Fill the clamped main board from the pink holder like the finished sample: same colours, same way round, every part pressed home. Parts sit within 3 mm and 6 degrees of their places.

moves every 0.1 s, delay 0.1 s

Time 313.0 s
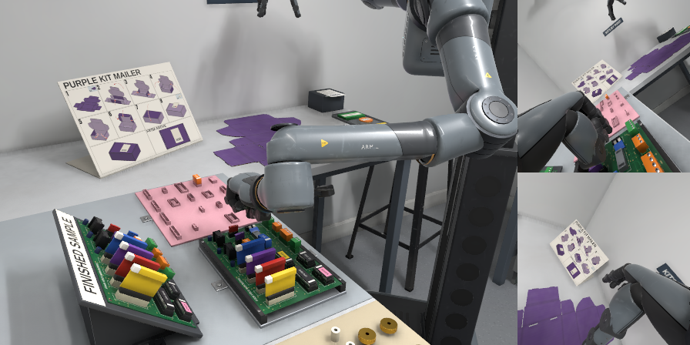C524 R512525615501600500404501528096t517487622i529606623m506607625r482607621e598511661 L489603440481592535545540420000t524456581i524451624m506456575r487460567e589555426

hold
L500499500
hold
hold
hold
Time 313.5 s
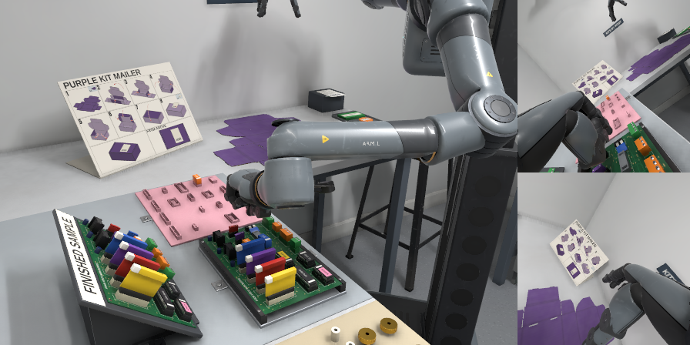C524 R512525615501600500404501528096t517487622i529606623m506607625r482607621e598511661 L489602440481591536545540420000t524456581i524453624m506456575r487460567e590555426

L493496494
L485493489
L482496488
L484502489
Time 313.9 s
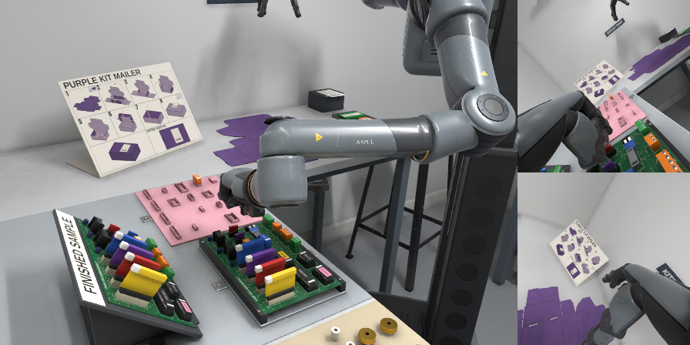C524 R512525615501600500404501528096t517487622i529606623m506607625r482607621e598511661 L486600437481591536545540420000t524456581i524453624m506456575r487460567e586554426

L489504492
L495504497
L499503499
hold
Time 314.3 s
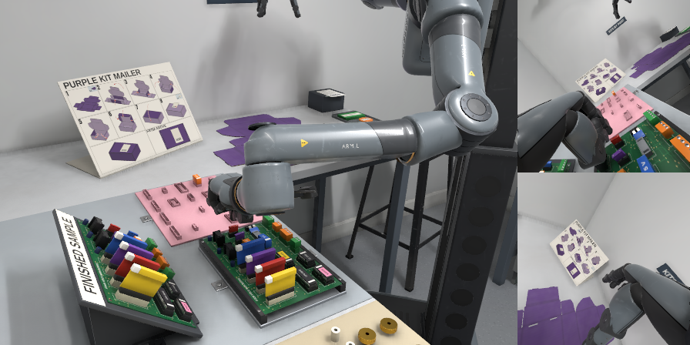C524 R512525615501600500404501528096t517487622i529606623m506607625r482607621e598511661 L481602434481591536545541420000t524456581i524453624m506456575r487460567e580554426

L501501500
hold
L500501500
hold
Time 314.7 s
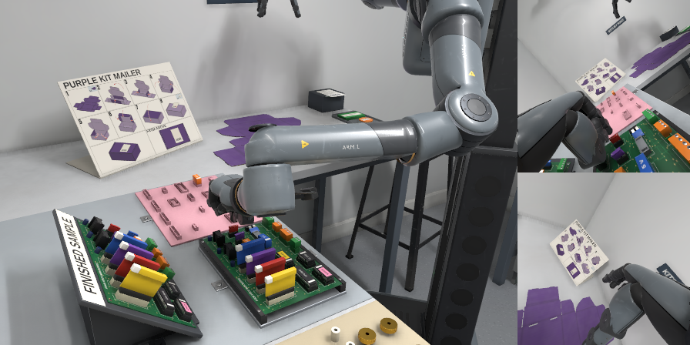C524 R512525615501600500404501528096t517487622i529606623m506607625r482607621e598511661 L481602434481591535545540420000t524456581i524453624m506456575r487460567e580554426

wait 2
L499502500500500501500
L499505500
L499506500
L499505500
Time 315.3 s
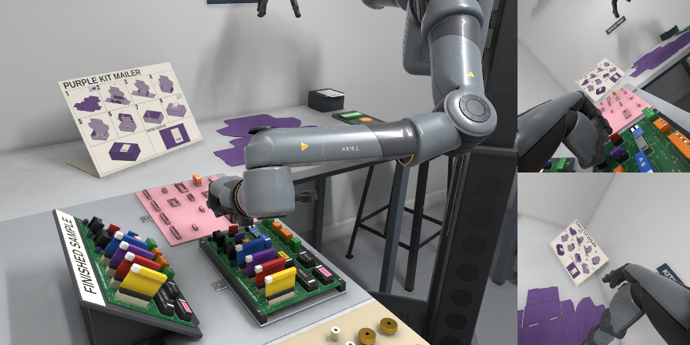C524 R512525615501600500404501528096t517487622i529606623m506607625r482607621e598511661 L481603434480591536545541420000t524456581i524453624m506456575r487460567e579555427

L500505500
L500505500
L500507500
L500509500
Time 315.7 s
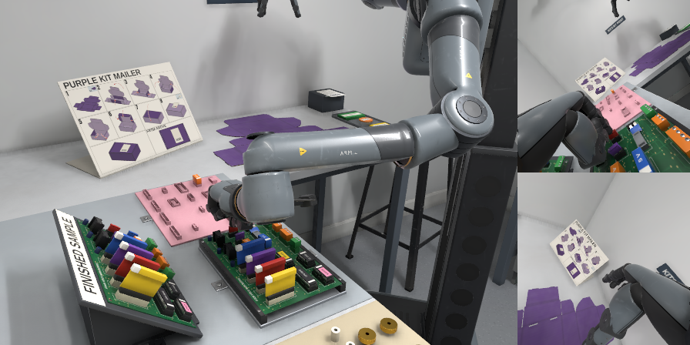C524 R512525615501600500404501528096t517487622i529606623m506607625r482607621e598511661 L480605434480591536544541420000t524456581i524452624m506456575r487460567e578555427

L501511499
L501512499i500501500
hold
L502511499i500503499
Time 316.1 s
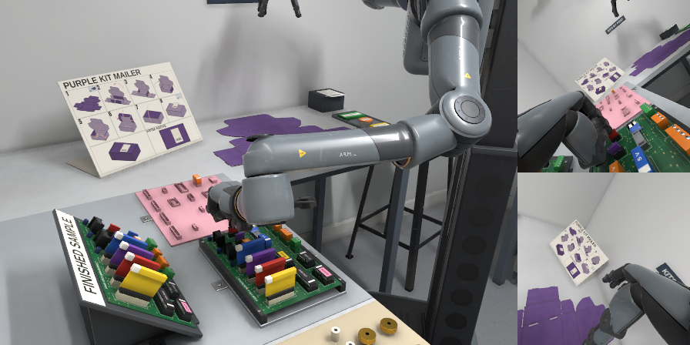C524 R512525615501600500404501528096t517487622i529606623m506607625r482607621e598511661 L480606434479591536544542421000t524456581i524451624m506456575r487460567e578556428

hold
L502510500i500503499
L502507500i500504499
L501502500e503498497
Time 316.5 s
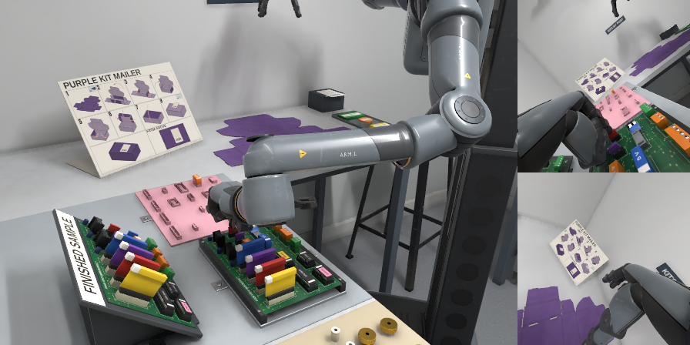C524 R512525615501600500404501528096t517487622i529606623m506607625r482607621e598511661 L480606434479591536544542420000t524456581i524452624m506456575r487460567e578556428

L501498500e504496496
L501495500i500503499
L500492500i500503499
L500491500i500501500
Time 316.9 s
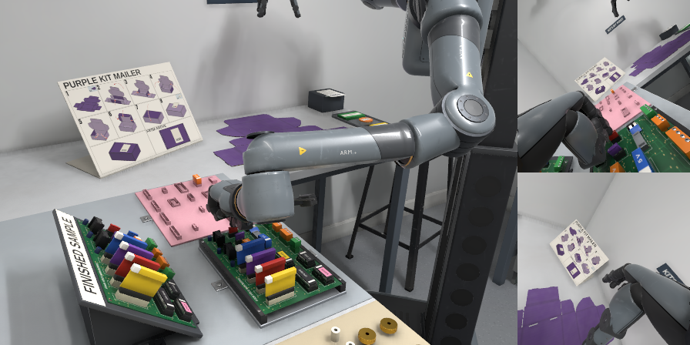C524 R512525615501600500404501528096t517487622i529606623m506607625r482607621e598511661 L481605434480591535545541420000t524456581i523454623m506456575r487460567e579555426

L500494500i500499500
hold
hold
Li500499500
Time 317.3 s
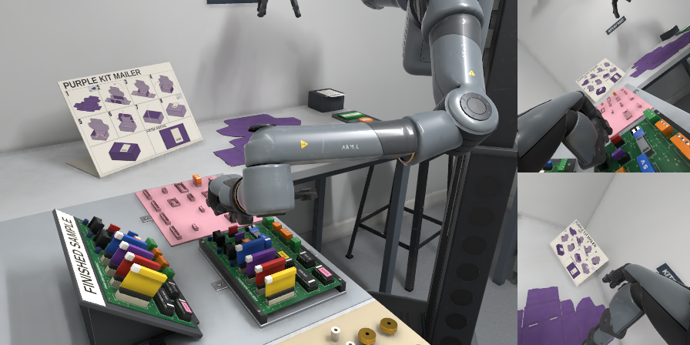C524 R512525615501600500404501528096t517487622i529606623m506607625r482607621e598511661 L481602434480591535545541420000t523457581i523453624m506456575r487460567e579554426

hold
hold
L505496493
L509493486
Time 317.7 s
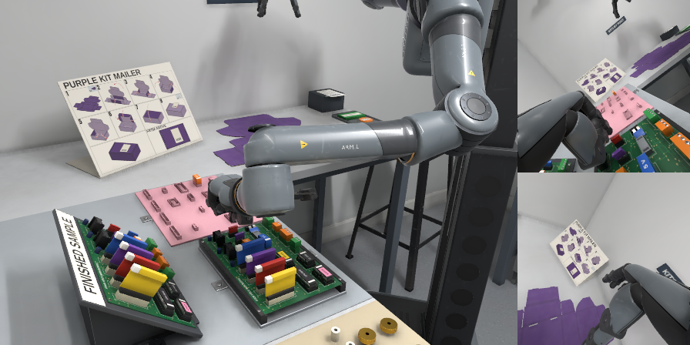C524 R512525615501600500404501528096t517487622i529606623m506607625r482607621e598511661 L481602434480591536544541420000t523457581i523453624m506456575r487460567e579554426

L510496485
L508501487
L506504492
L502504496
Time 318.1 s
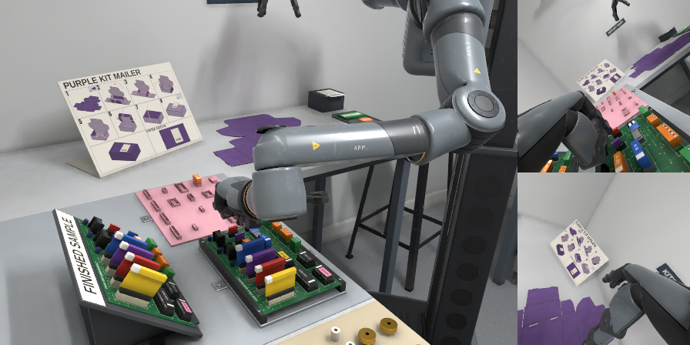C524 R512525615501600500404501528096t517487622i529606623m506607625r482607621e598511661 L485601428480591535544541420000t523457581i523453624m506456575r487460567e581553425

L500503499
L500502500
hold
L500501500
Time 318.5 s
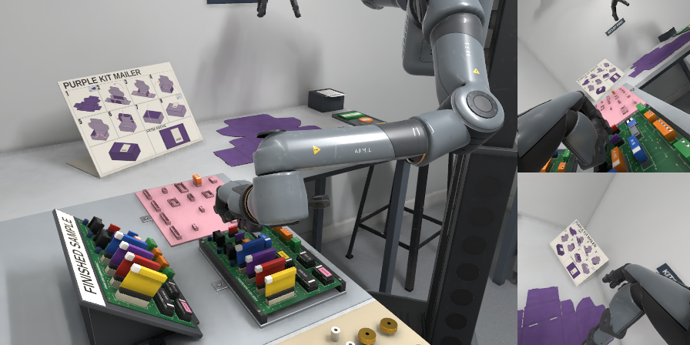C524 R512525615501600500404501528096t517487622i529606623m506607625r482607621e598511661 L485602427480591535544541420000t523457581i523453624m506456575r487460567e581553425

hold
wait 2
L499502500
L499505500
L499506500
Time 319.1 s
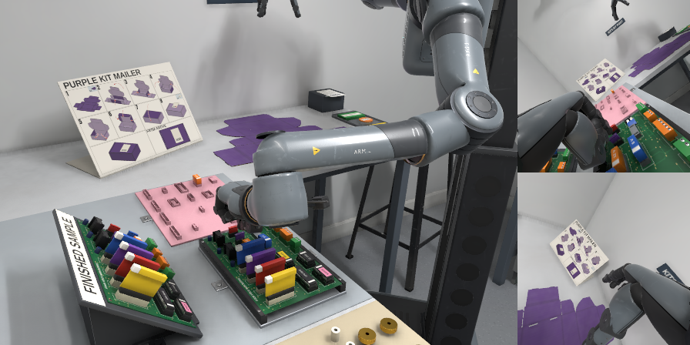C524 R512525615501600500404501528096t517487622i529606623m506607625r482607621e598511661 L485603427480591535544541420000t523457581i523453624m506456575r487460567e581553425

L499505500
L500505500
L500506500
L501507500
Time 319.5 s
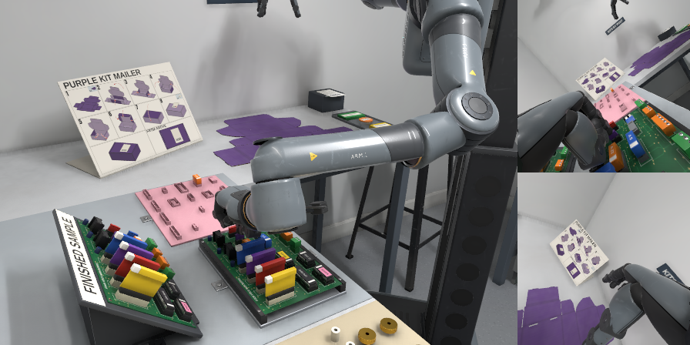C524 R512525615501600500404501528096t517487622i529606623m506607625r482607621e598511661 L484605427480591536544541420000t523457581i523453624m506456575r487460567e579554426

L501509500500500499500i500498501
L500511500i500499500
L500512499
hold
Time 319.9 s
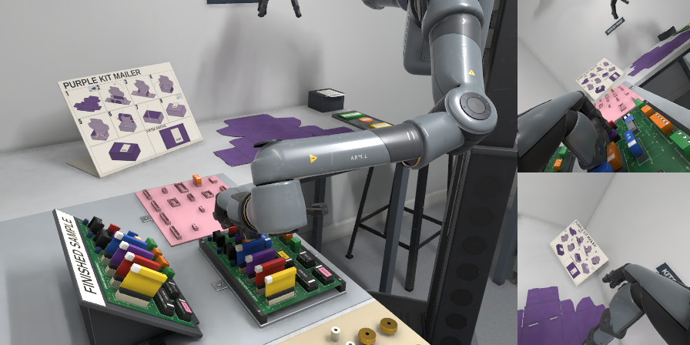C524 R512525615501600500404501528096t517487622i529606623m506607625r482607621e598511661 L484605427480591536544541420000t523457581i524452624m506456575r487460567e579554426

Li500499500
L501512499
L502511499
L501507500
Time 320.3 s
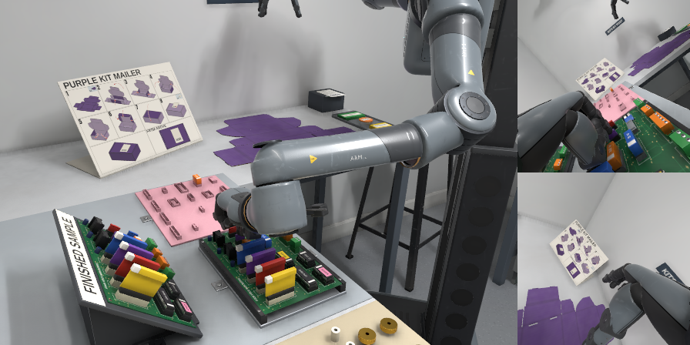C524 R512525615501600500404501528096t517487622i529606623m506607625r482607621e598511661 L484606427480591536544541420000t523457581i524452624m506456575r487460567e578554426

L500503500
L499498500
L500494500
L500492501
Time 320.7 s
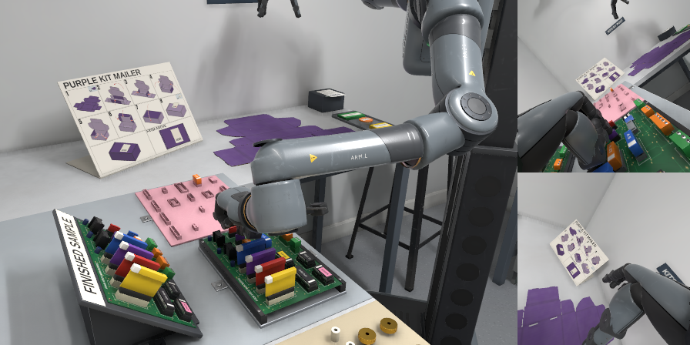C524 R512525615501600500404501528096t517487622i529606623m506607625r482607621e598511661 L484605427480591536545541420000t523457581i524452624m506456575r487460567e579554426

L500492500i500499500
L500495500
L500497500
hold
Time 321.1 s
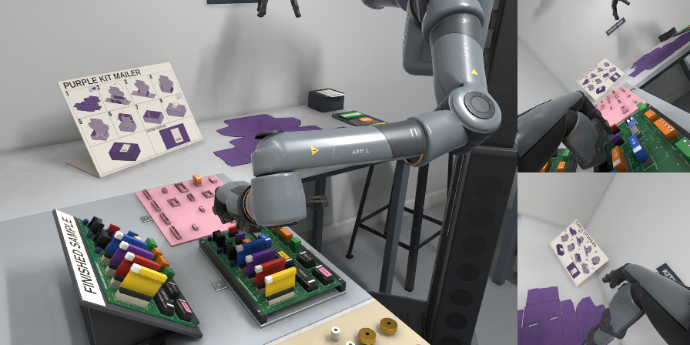C524 R512525615501600500404501528096t517487622i529606623m506607625r482607621e598511661 L484602427480591536545541420000t523457581i524452624m506456575r487460567e580553425

L500500500
hold
hold
L506496506498500499500
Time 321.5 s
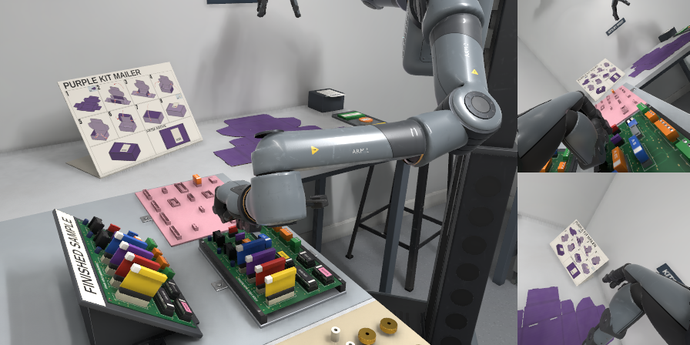C524 R512525615501600500404501528096t517487622i529606623m506607625r482607621e598511661 L484602427480591536545541420000t523457581i524452624m506456575r487460567e580553425

L512493514495500498500e522494493
L519496523492500496500
L523502528491500495500
L519507523494500496500
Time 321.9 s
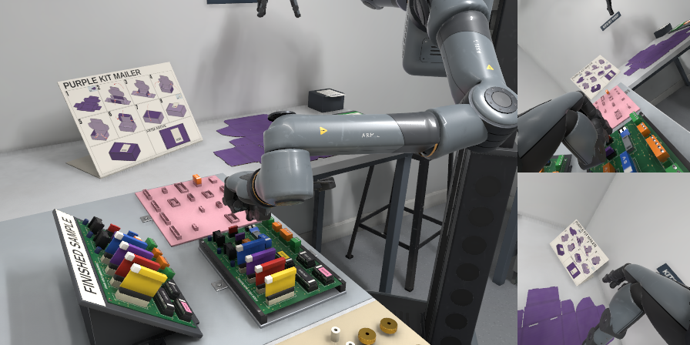C524 R512525615501600500404501528096t517487622i529606623m506607625r482607621e598511661 L490601434485595527546531417000t523457581i524452624m506456575r487460567e588551423

L511509513497500498500
L504509505498500499500
L501507502
L501504501
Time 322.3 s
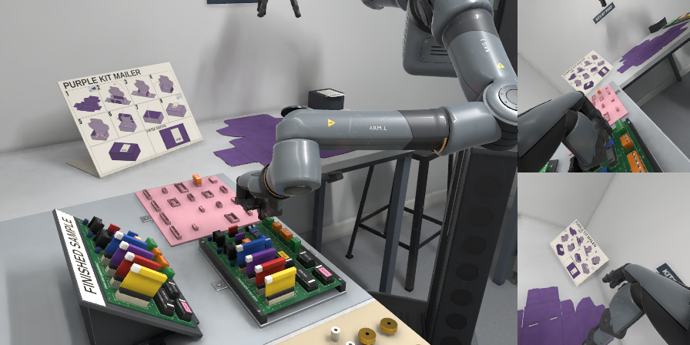C524 R512525615501600500404501528096t517487622i529606623m506607625r482607621e598511661 L495605439488597522547526416000t523457581i524452624m506456575r487460567e595551423

L501502500
L501501500
L500501500
hold
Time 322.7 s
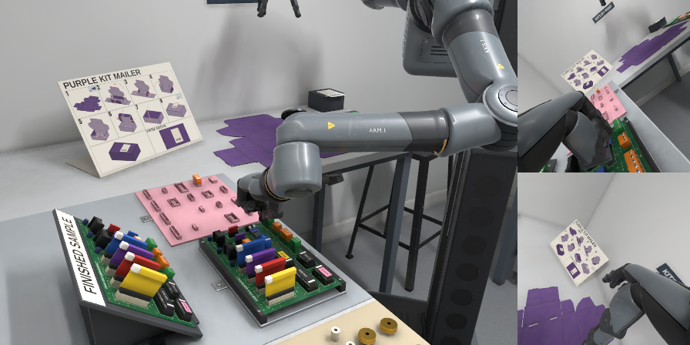C524 R512525615501600500404501528096t517487622i529606623m506607625r482607621e598511661 L495606440488597522547526416000t523457581i524452624m506456575r487460567e595551423

hold
hold
hold
L500502500
L500505501
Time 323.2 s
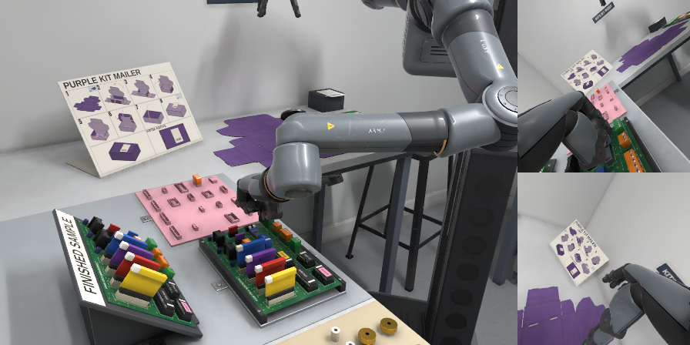C524 R512525615501600500404501528096t517487622i529606623m506607625r482607621e598511661 L495606439488597522547526416000t523457581i524452624m506456575r487460567e595551423

L500507501500501499500
L499508500
L500507500
L501505500
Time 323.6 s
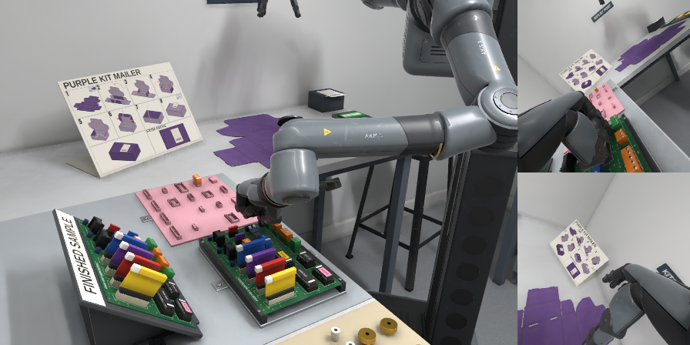C524 R512525615501600500404501528096t517487622i529606623m506607625r482607621e598511661 L495609440489597523547525415000t523457581i524452624m506456575r487460567e593552424

L500503500
hold
L499501500
L498500499
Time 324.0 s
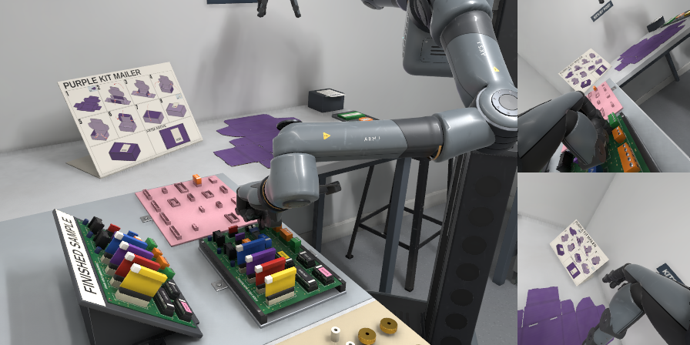C524 R512525615501600500404501528096t517487622i529606623m506607625r482607621e598511661 L495610440489597523547525415000t523457581i524452624m506456575r487460567e593552424

L497500498
hold
L498500499
hold
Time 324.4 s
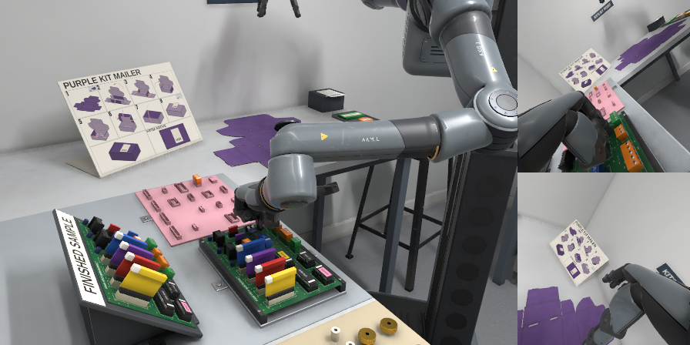C524 R512525615501600500404501528096t517487622i529606623m506607625r482607621e598511661 L494610439489597523547525415000t523457581i524452624m506456575r487460567e592553424

L499500499
hold
L501499500
L501497501
